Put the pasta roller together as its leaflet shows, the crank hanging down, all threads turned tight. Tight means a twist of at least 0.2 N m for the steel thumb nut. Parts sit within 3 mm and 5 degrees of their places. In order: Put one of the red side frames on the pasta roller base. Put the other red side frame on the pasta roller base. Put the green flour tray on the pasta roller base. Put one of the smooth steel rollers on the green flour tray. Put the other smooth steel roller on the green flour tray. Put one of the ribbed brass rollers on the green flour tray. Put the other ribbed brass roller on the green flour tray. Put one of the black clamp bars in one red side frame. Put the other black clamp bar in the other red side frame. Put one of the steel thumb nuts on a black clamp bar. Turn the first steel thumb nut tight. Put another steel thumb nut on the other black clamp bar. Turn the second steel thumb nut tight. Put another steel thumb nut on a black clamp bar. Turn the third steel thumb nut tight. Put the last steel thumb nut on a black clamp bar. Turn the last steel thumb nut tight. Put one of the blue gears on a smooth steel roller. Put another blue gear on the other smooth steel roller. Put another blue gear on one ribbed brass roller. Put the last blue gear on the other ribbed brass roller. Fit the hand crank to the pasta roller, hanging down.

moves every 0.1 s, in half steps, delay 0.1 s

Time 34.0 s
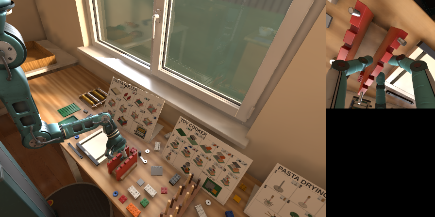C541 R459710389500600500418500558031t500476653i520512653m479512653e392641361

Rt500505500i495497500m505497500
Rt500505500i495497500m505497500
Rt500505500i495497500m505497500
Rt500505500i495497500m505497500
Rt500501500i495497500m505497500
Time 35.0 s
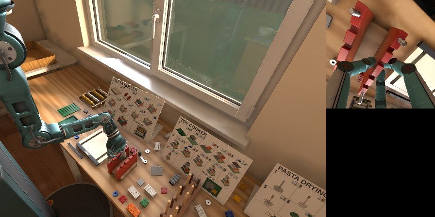C541 R459710389500600500418500558014t500480653i509505654m487508652e392641361

Rt500510496i488493493m510494495
Rt500518491i479488484m520489487
Rt500524487i473485477m525486482
R500498500t500524487i476486480m518489487
R500488500m516490488
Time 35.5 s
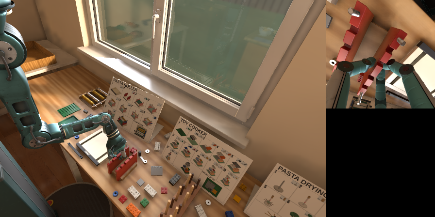C541 R459710389500600500418500558005t500481653i506503651m494503649e392641361

R500476500i478486482
R500462500i478486482
R500454502
R495462505i478486482m516490489
R488474510500502500500i479486482m518490486
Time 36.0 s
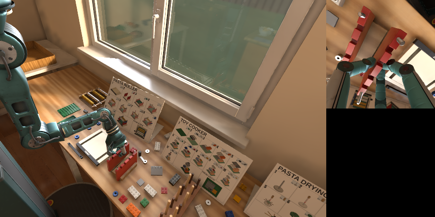C541 R459701389500600500418500558005t500481653i506503652m494504649e391641360

R478482516498504500500i479486482
R470486524498504500500i479486482
R463490531498504500500i479486482
R459492536498504498500i479486483
R457496538498504498500i479486483
